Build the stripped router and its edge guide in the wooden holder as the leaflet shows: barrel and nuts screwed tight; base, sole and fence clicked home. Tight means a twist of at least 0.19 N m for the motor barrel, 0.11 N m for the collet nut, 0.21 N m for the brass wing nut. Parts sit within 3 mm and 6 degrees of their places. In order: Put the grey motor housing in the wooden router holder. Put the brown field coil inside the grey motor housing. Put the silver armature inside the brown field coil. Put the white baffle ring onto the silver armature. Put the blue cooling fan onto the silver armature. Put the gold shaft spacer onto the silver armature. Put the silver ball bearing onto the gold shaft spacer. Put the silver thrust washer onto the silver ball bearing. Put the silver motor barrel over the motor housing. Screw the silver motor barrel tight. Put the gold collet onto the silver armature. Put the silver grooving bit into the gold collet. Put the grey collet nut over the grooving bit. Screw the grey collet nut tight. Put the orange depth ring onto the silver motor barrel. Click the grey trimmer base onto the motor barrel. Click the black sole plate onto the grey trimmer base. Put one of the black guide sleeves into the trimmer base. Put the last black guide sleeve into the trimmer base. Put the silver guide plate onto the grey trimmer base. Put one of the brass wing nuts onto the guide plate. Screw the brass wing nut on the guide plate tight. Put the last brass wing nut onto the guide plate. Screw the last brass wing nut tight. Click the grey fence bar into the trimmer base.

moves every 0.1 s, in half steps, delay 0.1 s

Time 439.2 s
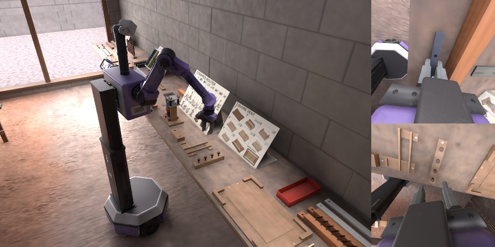C532 R532727585499600500580501440043e474611583 L411785771514599508585484550015e336681762

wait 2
L500478500
L504454497
L515422492502510502500
L532400483503520504500
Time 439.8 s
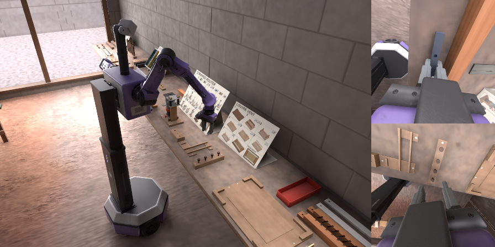C532 R532727585499600500580501440043e474611583 L412781771514599508585484549015e335680762

L557392472503538508500
L578392463503552510500
L593394455503562510500
L598394450504566512500
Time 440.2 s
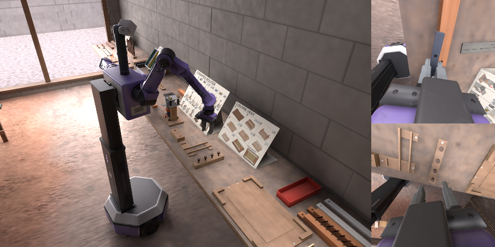C532 R532726585499600500580501440043e474611583 L418767768513599508592485535015e335679762

L597392444503566510500
L593390441503564510500e587496532
L586388437501562510500e591492530
L581388432501562508500e596490523
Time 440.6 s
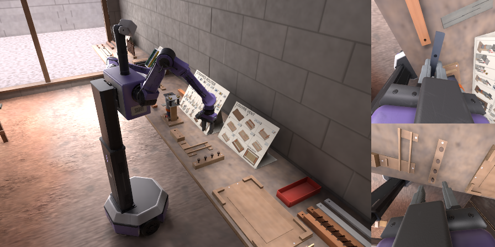C532 R532726585499600500580501440043e474611583 L435748758509599506599491496015e346678767

L581390426501564508500
L581396418501566508500
L582408408499570508500
L581418398499572508500
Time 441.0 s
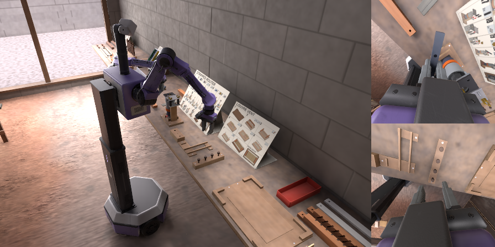C532 R532726585499600500580501440043e475611583 L448731747506600503592495462015e362676770

L581432388499574508500e636474489
L578444382499576508500e636476479
L574464383499576506500e633490469
L568482392497570506500e618498465
